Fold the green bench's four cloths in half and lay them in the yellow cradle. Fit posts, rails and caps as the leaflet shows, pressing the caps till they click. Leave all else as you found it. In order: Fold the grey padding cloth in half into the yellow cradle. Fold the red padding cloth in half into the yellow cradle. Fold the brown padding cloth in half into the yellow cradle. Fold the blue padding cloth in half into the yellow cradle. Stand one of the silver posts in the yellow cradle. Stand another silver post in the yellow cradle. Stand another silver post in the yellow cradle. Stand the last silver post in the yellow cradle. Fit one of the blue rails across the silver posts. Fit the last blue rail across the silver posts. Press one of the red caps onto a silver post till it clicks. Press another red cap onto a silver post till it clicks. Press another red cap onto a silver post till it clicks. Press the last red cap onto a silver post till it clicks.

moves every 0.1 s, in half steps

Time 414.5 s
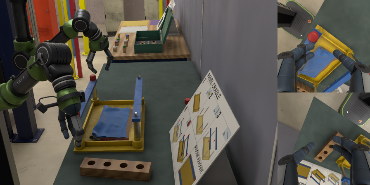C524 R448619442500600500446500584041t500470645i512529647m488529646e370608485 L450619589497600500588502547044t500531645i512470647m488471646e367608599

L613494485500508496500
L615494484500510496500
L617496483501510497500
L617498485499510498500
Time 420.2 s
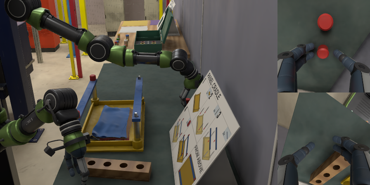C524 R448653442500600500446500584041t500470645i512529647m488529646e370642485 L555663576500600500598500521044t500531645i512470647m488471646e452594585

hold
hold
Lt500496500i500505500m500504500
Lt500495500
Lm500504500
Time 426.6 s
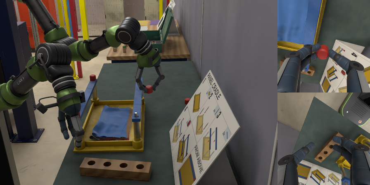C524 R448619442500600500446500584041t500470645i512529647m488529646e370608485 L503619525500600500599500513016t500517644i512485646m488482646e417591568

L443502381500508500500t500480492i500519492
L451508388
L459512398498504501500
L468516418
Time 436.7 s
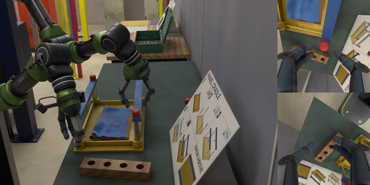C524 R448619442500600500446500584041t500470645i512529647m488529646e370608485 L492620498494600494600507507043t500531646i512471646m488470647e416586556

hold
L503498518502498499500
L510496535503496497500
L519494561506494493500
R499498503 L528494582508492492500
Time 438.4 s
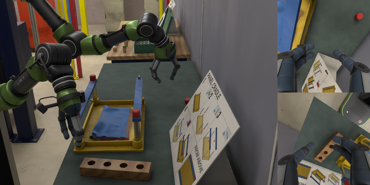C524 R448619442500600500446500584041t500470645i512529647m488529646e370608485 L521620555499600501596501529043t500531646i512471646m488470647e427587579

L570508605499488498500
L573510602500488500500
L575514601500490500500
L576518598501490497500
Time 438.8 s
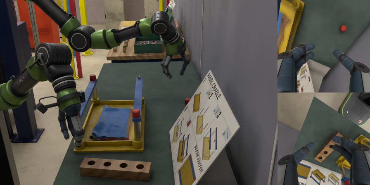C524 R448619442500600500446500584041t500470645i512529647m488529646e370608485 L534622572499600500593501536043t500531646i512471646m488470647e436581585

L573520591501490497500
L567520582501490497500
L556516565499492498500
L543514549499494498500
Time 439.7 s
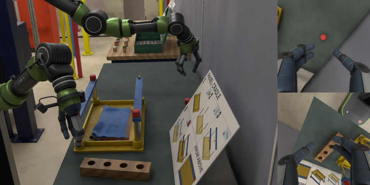C524 R448619442500600500446500584041t500470645i512529647m488529646e370608486 L551627592500600500590500543043t500531646i512471646m488470647e449567591

hold
hold
hold
L497498499
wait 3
L496498500
R498506501e506508498 L496506500e504502498
R498520501e506520498 L496518500e504516498
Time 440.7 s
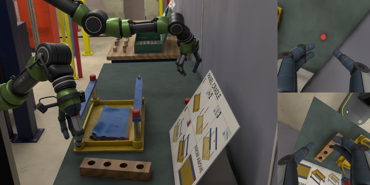C524 R448619442500600500446500584041t500470645i512529647m488529646e370608485 L551627591500600500590500543043t500531646i512471646m488470647e449567591

R498538501e504538498 L496536502e504532498
R498554501e502548499 L498552501e504542500
R498564501e498554501 L498564501e504546500
R498560501e500554500 L498560501e504548500
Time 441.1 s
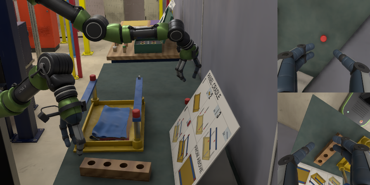C524 R448627442500600500446500584041t500470645i512529647m488529646e369615486 L551635591500600500590500543043t500531646i512471646m488470647e449574591

R498558501e502554499 L498556501e504548498
R496552502e504554498 L496552502e504550498
R496554500e504554498 L496554502e504550498
R496552500e504554498 L496552502e504550498
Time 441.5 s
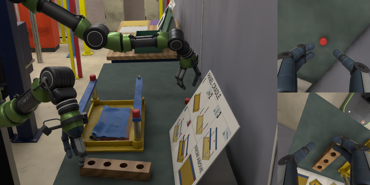C524 R448637442500600500446500584041t500470645i512529647m488529646e369624486 L551645591500600500590500543043t500531646i512471646m488470647e449583591

R498554501e504554498 L498552501e504548498
R498552501e506554498 L498552501e504548498
R498548501e507554497 L497548499e504550498
R498538501e511552495 L496536500e502550499
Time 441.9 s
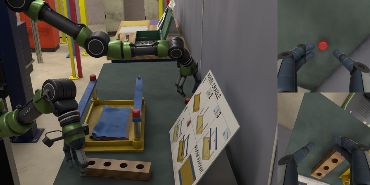C524 R448646442500600500446500584041t500470645i512529647m488529646e369633486 L551654591500600500590500543043t500531646i512471646m488470647e449592591

L496520500
hold
hold
hold
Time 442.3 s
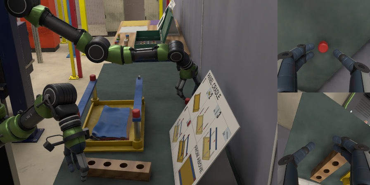C524 R448649442501600500446500584041t500470645i512529647m488529646e370638485 L551657591500600500590500543043t500531646i512471646m488470647e449597591

hold
hold
hold
L498506501
L498514501
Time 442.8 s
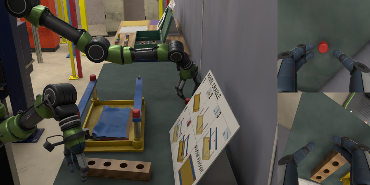C524 R448649442500600500446500584041t500470645i512529647m488529646e370638485 L551657591500600500590500543043t500531646i512471646m488470647e449597591

L499520503
L499522503
L499524503
L498522501
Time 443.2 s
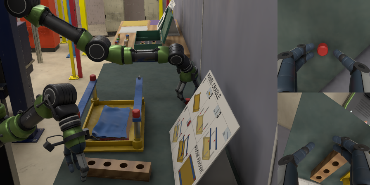C524 R448649442500600500446500584041t500470645i512529647m488529646e370638485 L551661591500600500590500543043t500531646i512471646m488470647e449596591

hold
L496506500
hold
hold
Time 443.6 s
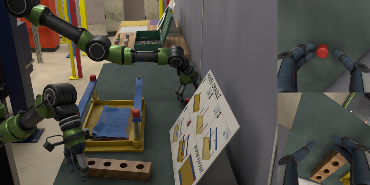C524 R448649442500600500446500584041t500470645i512529647m488529646e370638485 L551663591500600500590500543043t500531646i512471646m488470647e450596591

hold
Lt500495500i500504500m500504500
Lm500505500
Li500504501m500505500
Lt500494498i500504499m500505499
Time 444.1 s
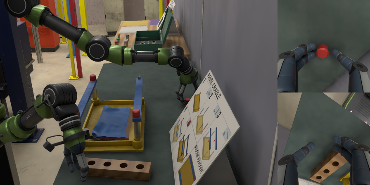C524 R448649442500600500446500584041t500470645i512529647m488529646e370638485 L551663591500600500590500543036t500527646i512474646m488474647e450596591

Lt500496500i500502500m500503500
Lt500495500i500505500m500505500
hold
Lt500496500i500504500m500505500
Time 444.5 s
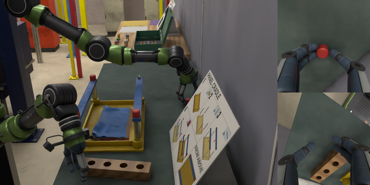C524 R448649442500600500446500584041t500470645i512529647m488529646e370638485 L551663591500600500590500543025t500521645i512478646m488479647e450596591

Lt500495500i500505500m500505500
Li500505500m500505500
Lt500501500i500505500m500500499
Lt500494498i500504499m500505498
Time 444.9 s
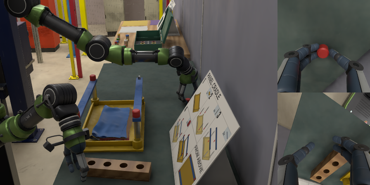C524 R448649442500600500446500584041t500470645i512529647m488529646e370638485 L551663591500600500590500543021t500520646i512482647m488481647e450596591

Lt500484493i500510496m500513495
Lt500475488i500516493m500519493
Lt500475488i500518492m500519492
Lt500478489m500520492
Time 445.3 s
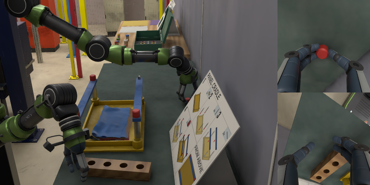C524 R448649442500600500446500584041t500470645i512529647m488529646e370638485 L551663591500600500590500543016t500516644i512483646m488482646e450596591

Lt500479490i500518492
hold
hold
hold
R498496501 L498496501
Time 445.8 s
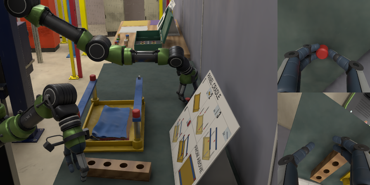C524 R448649442500600500446500584041t500470645i512529647m488529646e370638485 L551663591500600500590500543016t500516644i512483646m488482646e450596591

R498486501e506488498 L498484501e504482500
R498470501e506470498 L498468501e504466500
R498452501e506456498 L496450502e502452499
R497438499e509448496 L496436502e500446500
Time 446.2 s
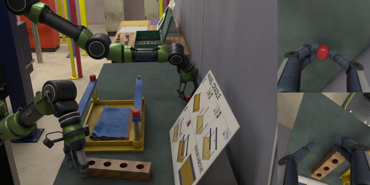C524 R448645442500600500446500584041t500470645i512529647m488529646e370634485 L552659591500600500590500543016t500516644i512483646m488482646e450592591

R496438500e509446496 L496438500e502444499
R498442501e507448497 L496442500e502444499
R498448501e504448498 L496446500e504442498
R498446501e506446498 L496444502e504442500
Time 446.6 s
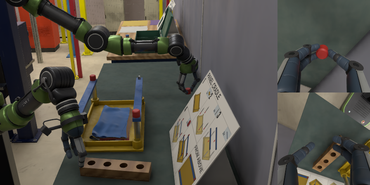C524 R448635442500600500446500584041t500470645i512529647m488529646e371625485 L551649591500600500590500543016t500516644i512483646m488482646e449584591

R498446501e504446498 L498444501e504440500
R498446501e504446498 L496444502e504442500
R498446501e504446498 L496444502e504442500
R498446501e504446498 L496446502e504442500
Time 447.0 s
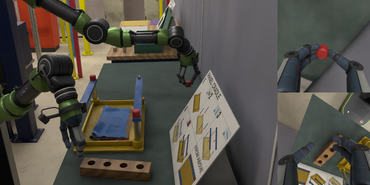C524 R448626442500600500446500584041t500470645i512529647m488529646e371616485 L551640591500600500590500543016t500516644i512483646m488482646e449575591

R498450501e502446499 L498450501e504440500
R498462501e496448502 L498462501e506438500
R496478502 Le506456500
L496490500t500480491i500519492
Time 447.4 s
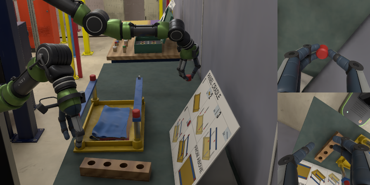C524 R448619442500600500446500584041t500470645i512529647m488529646e370608485 L552633591500600500590500543016t500516644i512483646m488482646e450566591

hold
hold
hold
hold
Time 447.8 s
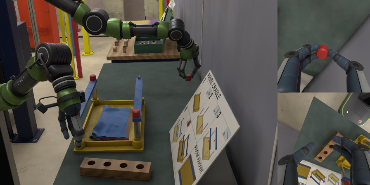C524 R448619442500600500446500584041t500470645i512529647m488529646e370608486 L551633591500600500590500543016t500516644i512483646m488482646e450566591

L489490500
L478482500
L462472498
L449464498
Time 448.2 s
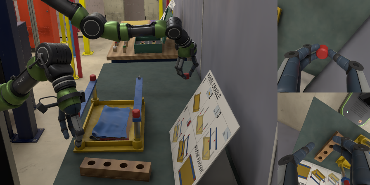C524 R448619442500600500446500584041t500470645i512529647m488529646e370608485 L548630591500600500590500543016t500516644i512483646m488482646e446571591

L436460497
L427460496
L422464496
L419470497
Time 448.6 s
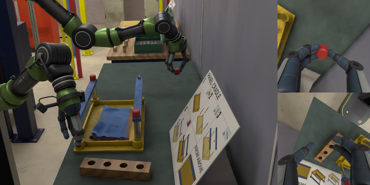C524 R448619442500600500446500584041t500470645i512529647m488529646e370608485 L536624590501600500590499543016t500516644i512483646m488482646e436582591

L417476498
L416480496
L414482497
L413484495500498500500
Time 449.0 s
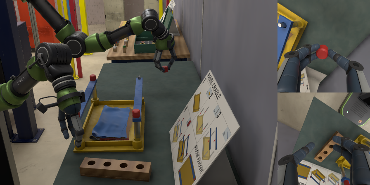C524 R448619442500600500446500584041t500470645i512529647m488529646e370608485 L522621590501600500590499543016t500516644i512483646m488482646e425591592

L412488498
L412492498501496502500
L414498497
L416502496
